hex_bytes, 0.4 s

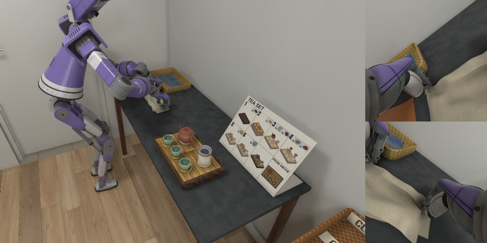R -102 860 1352, 1 100 1, 89 -2 45, 0, tips 15 38 124, 22 49 125, 4 47 125, -12 47 121. L -160 857 1549, 0 100 0, -89 0 -45, 0, tips 15 -37 123, 22 -48 125, 4 -45 124, -12 -47 122. Base. Camera 1636, 2 59 81, 100 -3 0

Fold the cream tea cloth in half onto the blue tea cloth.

7FB7F97E9800800800FFF80080080080080080080080080080080080080080B7D6800800800FFF800800800800800800800800800800800800800800800
